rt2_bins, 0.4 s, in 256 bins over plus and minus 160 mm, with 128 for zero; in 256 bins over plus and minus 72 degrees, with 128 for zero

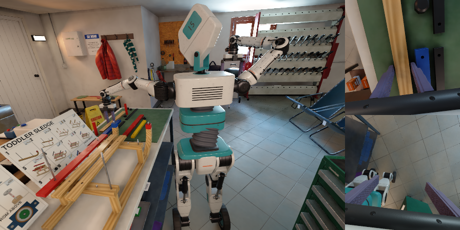R 320 -300 366, 0 0 -100, 0 -100 0, 128. L 405 693 22, 0 0 -100, -26 -97 0, 46. Base. Camera -864 254 602, 91 -7 -40, -9 -99 -4

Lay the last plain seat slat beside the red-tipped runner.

0 128 128 128 128 128 128 0 128 128 128 128 128 128 201 128 128 128
